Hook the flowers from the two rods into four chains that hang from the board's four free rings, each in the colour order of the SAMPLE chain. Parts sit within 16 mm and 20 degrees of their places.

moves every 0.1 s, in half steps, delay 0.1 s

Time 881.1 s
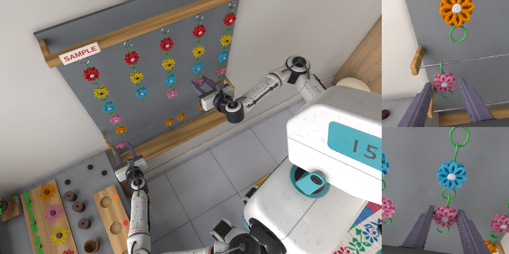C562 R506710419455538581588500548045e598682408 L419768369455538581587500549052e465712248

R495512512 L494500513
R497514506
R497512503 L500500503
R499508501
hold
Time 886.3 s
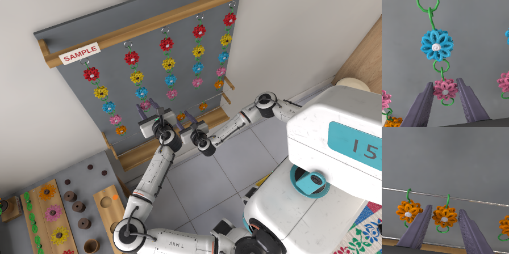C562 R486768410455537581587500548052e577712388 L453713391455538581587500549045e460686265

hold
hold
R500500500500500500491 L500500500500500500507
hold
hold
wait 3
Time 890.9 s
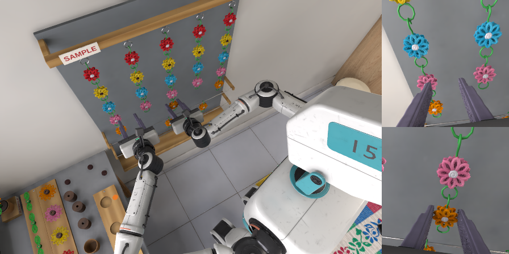C562 R479736406455537581587500548045e572697390 L439710371455538581588500548052e460683241

R500500500
hold
R500500500500500500507
hold
hold
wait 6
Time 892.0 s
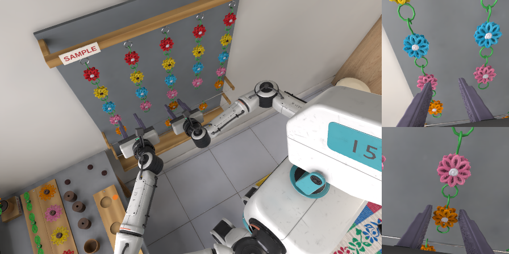C562 R479736406455537581587500549052e572697390 L439710371455538581588500548052e460683241

R503500494 L504510501
R507500490 L510522504
R512500481 L520540507
R516502474 L527552511e500522521
R519508464 L530560514e500526521
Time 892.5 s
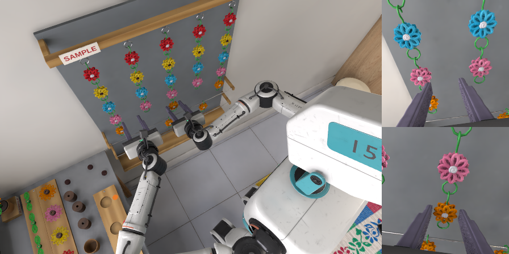C562 R481736403455537581587500549052e572697390 L442717372455538581588500548052e459686243

R525516461 L533562514e501534523
R532528470 L533562514e503538524
R542538489 L536560517e504538528
R557544514 L538560518e506538529
R572546530 L541562518e509540535
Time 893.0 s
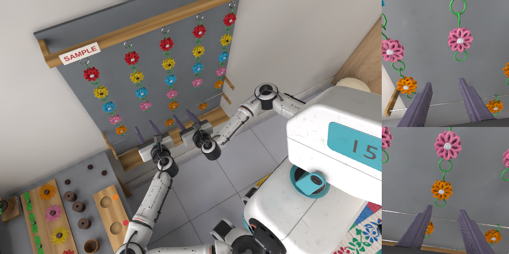C562 R492744397455537581587500549052e576702392 L452735377455537581588500548052e460697251

R576546539 L542562519e510542536
R570546539 L548560522e513544539
R561544537 L549560523e516544539
R557544533 L549560523e521544543
R550544531 L551562527
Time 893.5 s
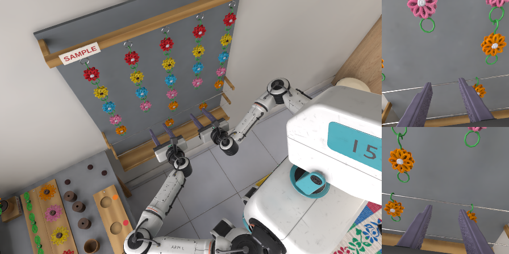C562 R508755406455537581587500549052e589705400 L464750382455538581588500548052e463706259

R541544532 L551562533
R533542532 L549558536
R526538531 L543552533
R518528525 L530538527
R511518515 L518522519
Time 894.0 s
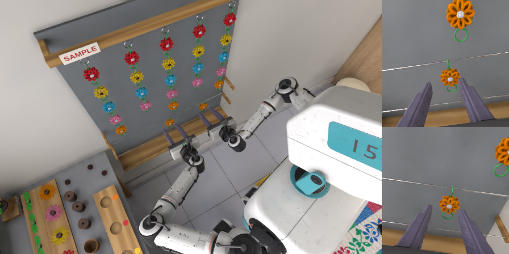C562 R518767415455537581587500549052e600709404 L477766392455537581588500548052e472720273

L508510510
R501502501 L503504503500500500500
R500500500
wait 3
L499498499
R499498501 L497498500
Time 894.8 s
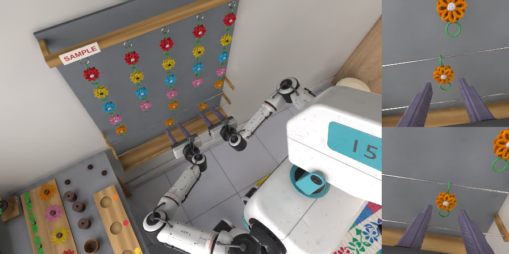C562 R519768416455537581587500549052e601709404 L478767393455537581587500548052e473721275

hold
R500498500
hold
hold
R495500509 L496500507
R490500518 L491500516
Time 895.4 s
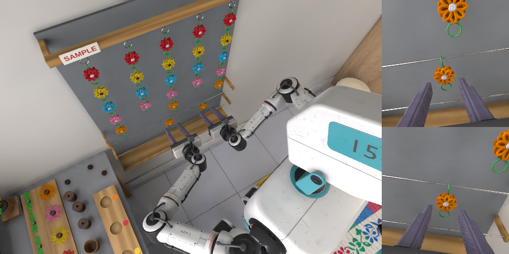C562 R519767416455537581587500549052e601708404 L477767393455537581587500548052e473721275

R486500525 L486500525
R486500528 L483500528
R484500529 L484500529
R484500526 L486500528
R488500519 L490500520
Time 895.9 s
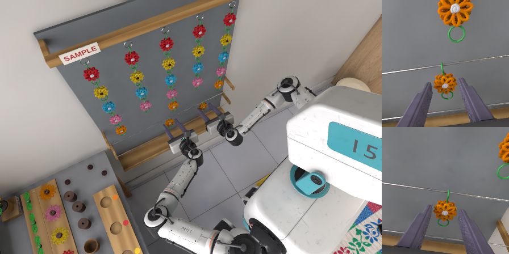C562 R515767423455537581588500548052e601707404 L473767400455537581587500549052e475720280

R492500512 L493500510
L496500504
hold
hold
hold
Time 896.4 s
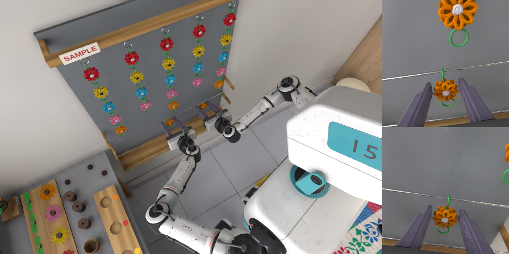C562 R513767425455537581587500549052e601707405 L472767402455537581587500548052e475720281

hold
hold
L503502500
hold
hold
hold
R500500500500500500491 L500500500500500500491
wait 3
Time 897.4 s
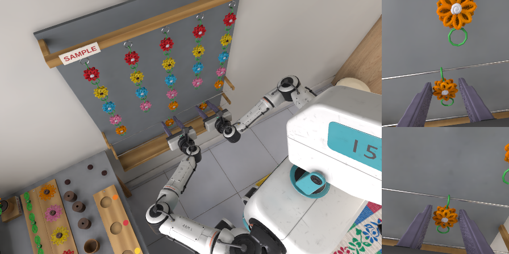C562 R513767425455537581587500549052e601707405 L472767402455537581587500549045e475720281

hold
hold
R500498500 L500496500
R500492500 L500490500
R501486499 L500486497
R503484494e500486506 L504486493
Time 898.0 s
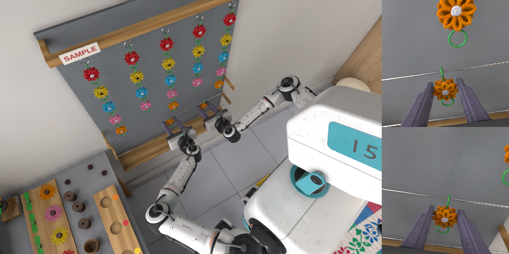C562 R513767425455537581587500549045e601706405 L472766402455537581587500549045e475719281

R508488488 L506488487
R512492478 L510492480
R518490471 L517490469
R521484462 L523484459
R519470461 L518470457
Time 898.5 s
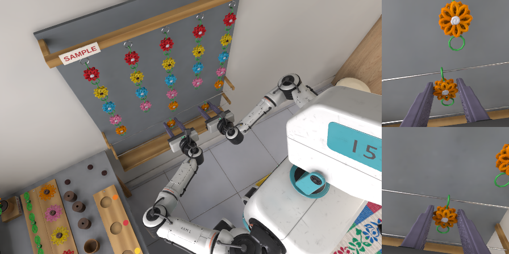C562 R516763421455537581587500549045e601705405 L475763398455537581587500548045e473719278

R513450468500500500500 L505452462e476470473
R500438476 L487438467
R489438479 L469436469
R482438484 L453436471
R478436491 L446436476
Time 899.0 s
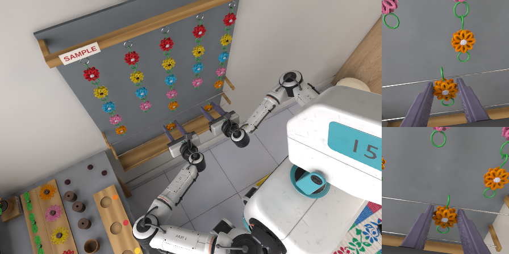C562 R517749412455538581587500549045e599699406 L473749386455537581587500549045e465709266

R474436496 L447438481
R474442498 L448442486
R479452500e484470499 L457450491
R485466502 L471466496
R490482502 L483484498
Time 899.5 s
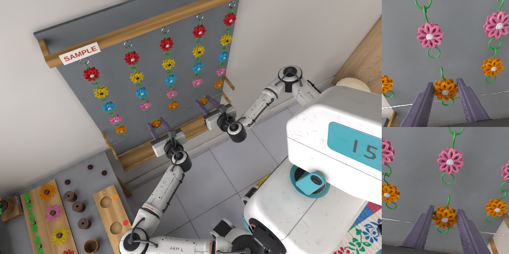C562 R512734411455538581587500549045e596693406 L461734382455537581587500548045e461700259

hold
hold
L500500500
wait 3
R501502501
hold
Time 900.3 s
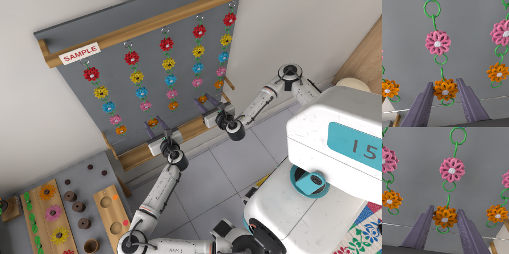C562 R511732411455537581587500549045e595691406 L458732382455537581587500549045e461698258

hold
hold
R493500510 L493502510
R487500523 L487502520
R484500529 L483502528
R484500529 L483500528
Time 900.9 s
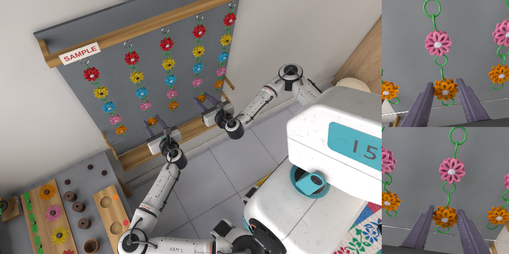C562 R509732414455538581587500549045e596691407 L456732385455537581587500549045e461698261

R486498525 L486500525
R488500522 L488500522
R491506516 L491506516
R493512510 L493510510
R496514504500498500500 L497514506
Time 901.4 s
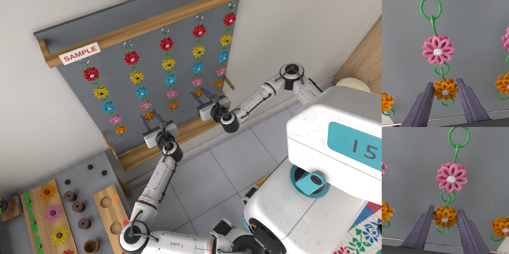C562 R506733420455538581587500549045e597691407 L453733390455537581587500549045e462698264

R497514503 L500514503
R500510503 L500510500
hold
hold
R501500499
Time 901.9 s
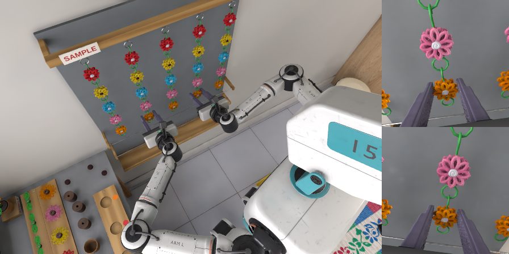C562 R505736421454537581587500549045e597692407 L453736391455537581587500548045e462700265

R501500499500500500507 L500500500500500500507
R500500500
hold
hold
hold
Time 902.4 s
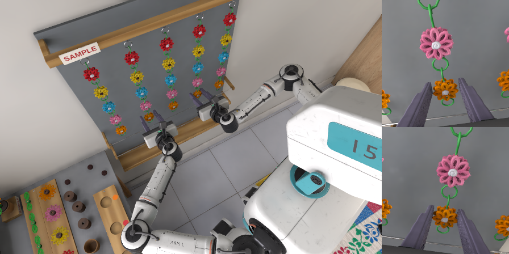C562 R505736421454538581587500549052e597692407 L453736391455537581587500548052e462700265

hold
hold
R503500494 L501500496
R508500488 L505500488
R513500480 L512500478
R517500472 L518500471
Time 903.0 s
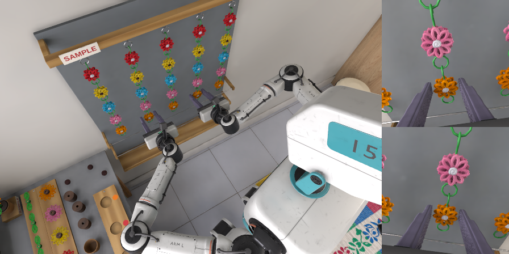C562 R507736418454538581587500549052e597693407 L454736389455537581587500548052e462700263

R522502458 L523502459
R527504449 L527504449
R530508446 L530508446
R529512450 L529512450
R521512462 L521514462
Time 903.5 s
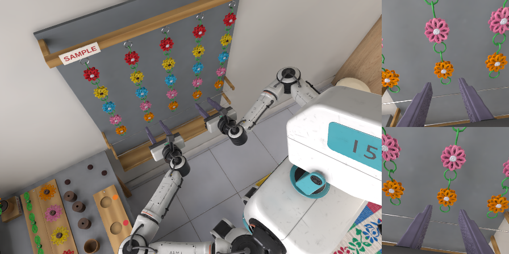C562 R513737407454538580587500550052e595695406 L461737377455537581587500548052e461701255

R513508477 L513510477
R507506490 L507506490
R503504497
hold
hold
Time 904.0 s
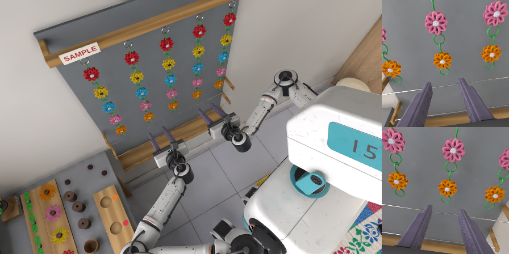C562 R516739402454537581587500549052e593698404 L463739372455537581587500549052e462702251

hold
hold
hold
hold
hold
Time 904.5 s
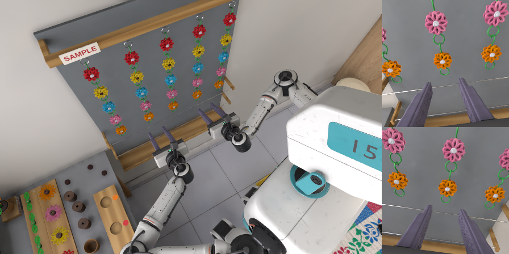C562 R516739402454538581587500549052e593698404 L463739373455537581587500548052e462702251

hold
hold
hold
hold
hold
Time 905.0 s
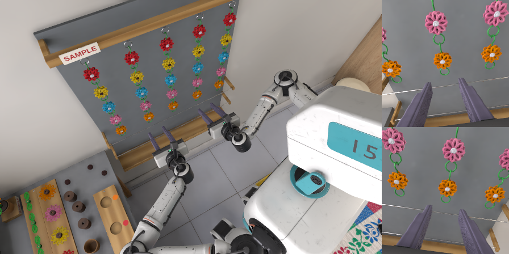C562 R516739402454538581587500549052e593698404 L463739373455537581587500548052e462702251

done
